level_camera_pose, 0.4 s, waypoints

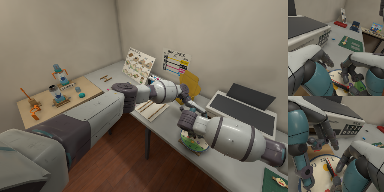R 325 664 376, 0 99 11, 100 0 -1, 3, tips 24 41 133, 27 75 135, 9 55 92. L 339 632 429, -13 68 -72, -98 0 17, 76, tips 21 7 153, 21 -123 155, 9 -54 93. Base. Camera 718, 0 66 75, 100 0 0
R581666344500599511600500499003t500500500i500500500m500500500 L585658357487568428402500517076t500500500i500500500m500500500 B500500500

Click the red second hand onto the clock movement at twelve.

R581666344500599511600500499004 L584663352488568427401500517075i500501500m500500499
